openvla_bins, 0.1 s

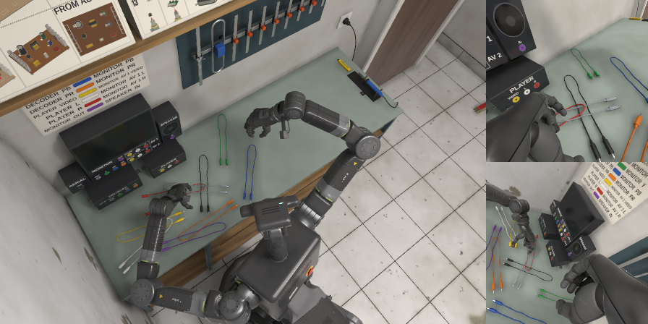R 52 -102 1370, -6 44 89, -99 -17 2, 18, tips 15 30 124, 21 63 125, 4 63 125, -12 64 122, -28 66 109. L -230 157 1605, 42 40 81, 11 87 -49, 48, tips 15 -4 124, 15 -89 124, 6 -44 74, -10 -40 66, -22 -39 60. Base. Camera 1604, 6 -44 -89

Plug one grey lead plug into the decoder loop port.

128 128 128 128 128 128 47 128 128 128 128 128 128 128 128 128 128 128 128 128 128 128 143 124 134 130 130 130 127 128 128 128 128 128 128 128 128 128 128 128 128 128 128 128 128 128 128
